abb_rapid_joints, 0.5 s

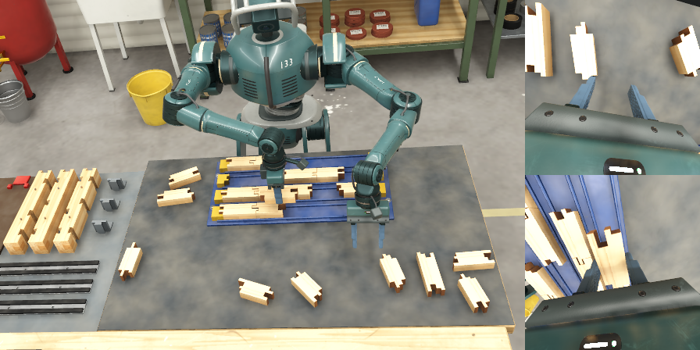R joints 103 6 -104 83 -76 79 -18, 459 33 96, 0 0 -100, 100 2 0, 43. L joints 85 40 -84 68 -103 73 28, 645 287 82, 34 -1 -94, -3 -100 1, 59. Torso joints 365. Base. Camera 1688 226 1332, -72 -14 -68, -8 99 -12
T_ROB_R: MoveAbsJ [102.8,6.5,-104.1,82.6,-75.7,79.2,-18.3], vmax, fine, tool0;
T_ROB_R: g_MoveTo 43.3;
T_ROB_L: MoveAbsJ [85.4,40.1,-84.2,68.4,-103.3,73.2,27.7], vmax, fine, tool0;
T_ROB_L: g_MoveTo 59.3;
Set_torso [365.0];
Set_base [0.0,0.0,0.0];

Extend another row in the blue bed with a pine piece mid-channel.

T_ROB_R: MoveAbsJ [99.4,-2.8,-104.4,73.3,-76.5,78.4,-17.5], vmax, fine, tool0;
T_ROB_R: g_MoveTo 33.8;
T_ROB_L: MoveAbsJ [83.7,35.1,-84.7,50.7,-108.0,67.5,32.9], vmax, fine, tool0;
Set_base [0.1,0.0,0.0];
